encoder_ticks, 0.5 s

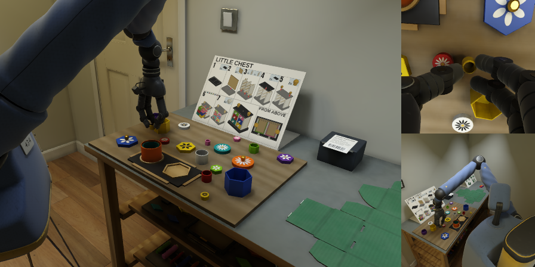R joints 133 2 -111 116 -52 30 88, 534 181 85, 0 2 -100, -47 88 1, 10, tips 0 -17 176, 15 17 178, -15 14 177. Torso joints 429. Base. Camera 300 -876 545, 33 84 -42, 93 -36 2
3566,2073,783,3368,1452,2392,3053,10,0,-17,176,15,17,178,-15,14,177,429,0,0,2048

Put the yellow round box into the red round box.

3590,2195,716,3432,1444,2386,2959,0,0,-12,175,15,12,176,-15,13,177,430,0,0,2048
